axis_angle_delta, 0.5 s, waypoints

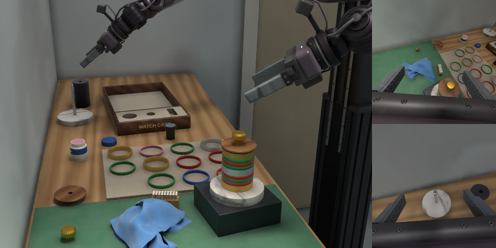R 610 -446 215, 71 -28 -65, -37 -93 0, 110. L 458 332 324, 67 -51 -54, -61 -79 -1, 110. Base. Camera 922 1054 587, -37 -85 -37, -91 40 0

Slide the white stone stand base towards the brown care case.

right position: 0.2 -0.1 -8.9; rotation: 0.01 -0.09 -1.00 0.2
left position: 0.0 0.0 0.0; rotation: -0.49 0.06 -0.87 0.1
base: 0.0 0.0 0.0
